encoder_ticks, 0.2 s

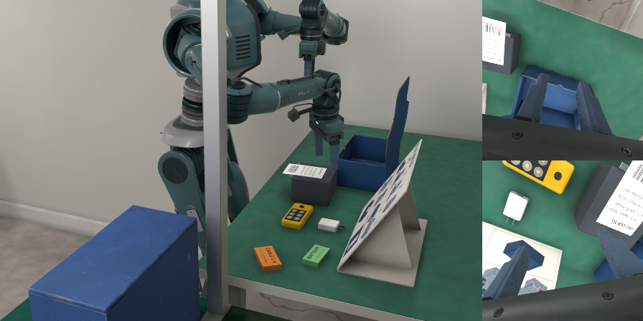R joints 69 56 -80 117 76 -83 25, 408 -206 164, 6 8 -100, -57 82 3, 83. L joints 79 28 -66 130 94 -111 101, 298 80 301, 0 0 -100, 0 100 0, 35. Torso joints 472. Base. Camera 615 -1630 753, -27 88 -39, 95 30 0
2836,2680,1140,3376,2912,1101,2336,83,2945,2368,1302,3525,3122,786,3192,35,472,0,0,2048

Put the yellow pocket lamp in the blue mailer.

2793,2763,1102,3407,2895,1202,2086,83,2942,2369,1299,3526,3117,787,3191,35,474,0,0,2048
